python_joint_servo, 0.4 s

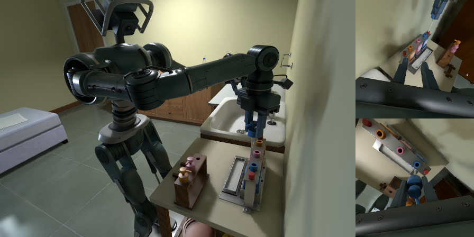R joints 90 13 -78 53 -97 100 -13, 597 -108 262, -1 1 -100, 79 -61 -1, 32. L joints 34 54 -22 110 -87 63 -29, 502 195 285, 42 -73 -54, -87 -49 -1, 30. Torso joints 446. Base. Camera 642 -641 546, -45 79 -42, 88 46 -8
right.servo_j([1.564, 0.234, -1.356, 0.931, -1.694, 1.738, -0.229])
right.gripper.move(0.032)
left.servo_j([0.600, 0.951, -0.383, 1.917, -1.515, 1.102, -0.511])
left.gripper.move(0.030)
torso.move(0.446)
base.move(0.000, 0.000, 0.000)

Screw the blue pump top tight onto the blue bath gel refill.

right.servo_j([1.548, 0.214, -1.383, 0.876, -1.700, 1.685, -0.696])
right.gripper.move(0.024)
left.servo_j([0.599, 0.951, -0.382, 1.916, -1.513, 1.102, -0.513])
